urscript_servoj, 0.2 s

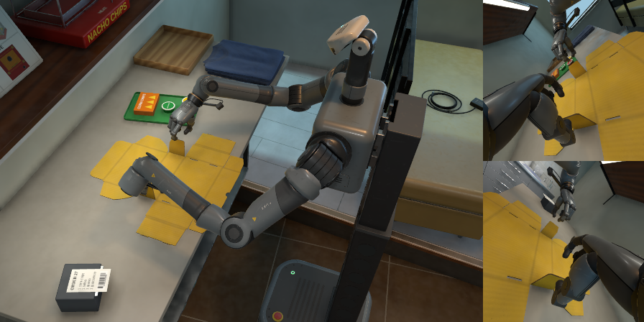R joints 34 26 -22 86 69 -62 -47, 653 -67 978, 20 23 -95, 31 91 28, 31, tips 17 14 108, 27 79 110, 6 44 75, -13 40 67. L joints 32 33 -13 82 81 -70 -60, 655 182 980, 19 -24 -95, -29 92 -28, 31, tips 17 -14 109, 27 -79 110, 6 -44 75, -13 -40 67. Torso joints 753. Base. Camera -21 1153 2205, 23 -67 -70, -94 -35 2
servoj([0.5861, 0.4468, -0.3880, 1.5004, 1.2082, -1.0893, -0.8185]) # right
rq_move(173) # right
set_thumb([0.017, 0.014, 0.108]) # right
set_index([0.027, 0.079, 0.110]) # right
set_middle([0.006, 0.044, 0.075]) # right
set_ring([-0.013, 0.040, 0.067]) # right
servoj([0.5513, 0.5804, -0.2208, 1.4226, 1.4057, -1.2279, -1.0484]) # left
rq_move(173) # left
set_thumb([0.017, -0.014, 0.109]) # left
set_index([0.027, -0.079, 0.110]) # left
set_middle([0.006, -0.044, 0.075]) # left
set_ring([-0.013, -0.040, 0.067]) # left
set_torso([0.753])
set_base([0.000, 0.000, 0.0000])

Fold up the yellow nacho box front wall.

servoj([0.5981, 0.4649, -0.3891, 1.5075, 1.2165, -1.1267, -0.8139]) # right
set_middle([0.006, 0.044, 0.074]) # right
set_ring([-0.013, 0.040, 0.066]) # right
servoj([0.5658, 0.5960, -0.2220, 1.4149, 1.4164, -1.2651, -1.0501]) # left
set_middle([0.006, -0.044, 0.074]) # left
set_ring([-0.013, -0.040, 0.066]) # left
set_base([0.000, 0.000, -0.0002])
